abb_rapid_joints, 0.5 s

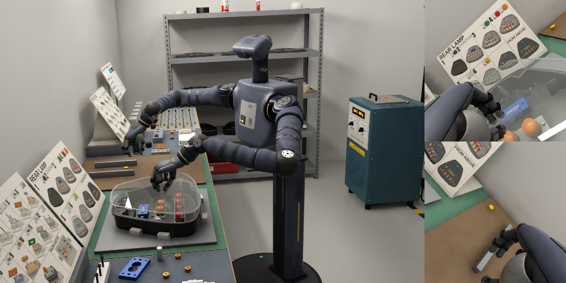R joints 78 61 -79 112 52 -74 63, 565 -280 124, 0 0 -100, 99 -15 0, 37, tips 15 20 125, 24 73 125, 6 73 125, -10 40 66, -21 39 59. L joints 59 49 -58 105 49 -56 30, 619 176 124, 22 -9 -97, -89 39 -24, 7, tips 16 -36 124, 24 -58 125, 5 -57 125, -10 -43 56, -22 -42 51. Torso joints 702. Base. Camera 1133 1552 734, -45 -84 -29, -88 48 -4
T_ROB_R: MoveAbsJ [77.7,60.8,-78.7,111.7,52.0,-74.1,62.9], vmax, fine, tool0;
T_ROB_R: g_MoveTo 37.4;
T_ROB_R: Set_thumb [15.1,20.4,124.6];
T_ROB_R: Set_index [24.1,73.1,125.5];
T_ROB_R: Set_middle [6.1,72.6,125.2];
T_ROB_R: Set_ring [-9.9,40.3,65.9];
T_ROB_R: Set_little [-21.4,38.6,59.4];
T_ROB_L: MoveAbsJ [58.7,49.1,-58.0,105.1,49.0,-55.8,29.6], vmax, fine, tool0;
T_ROB_L: g_MoveTo 6.9;
T_ROB_L: Set_thumb [16.0,-35.9,123.7];
T_ROB_L: Set_index [24.2,-58.3,125.1];
T_ROB_L: Set_middle [5.3,-57.3,125.3];
T_ROB_L: Set_ring [-9.9,-43.2,55.6];
T_ROB_L: Set_little [-21.7,-41.6,51.2];
Set_torso [702.3];
Set_base [0.0,0.0,0.0];

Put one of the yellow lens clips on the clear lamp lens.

T_ROB_R: MoveAbsJ [77.7,60.9,-78.7,111.8,52.0,-74.0,63.0], vmax, fine, tool0;
T_ROB_R: Set_thumb [15.2,19.6,123.8];
T_ROB_R: Set_index [24.1,73.4,125.5];
T_ROB_R: Set_middle [6.1,72.7,125.1];
T_ROB_R: Set_ring [-9.9,40.3,65.2];
T_ROB_R: Set_little [-21.1,38.6,59.2];
T_ROB_L: MoveAbsJ [58.1,49.2,-58.0,105.2,48.4,-55.3,29.9], vmax, fine, tool0;
T_ROB_L: g_MoveTo 0.0;
T_ROB_L: Set_thumb [17.3,-55.0,115.9];
T_ROB_L: Set_index [21.9,-48.0,121.4];
T_ROB_L: Set_middle [5.0,-46.7,119.8];
T_ROB_L: Set_ring [-10.0,-43.5,55.4];
T_ROB_L: Set_little [-21.0,-40.8,51.9];
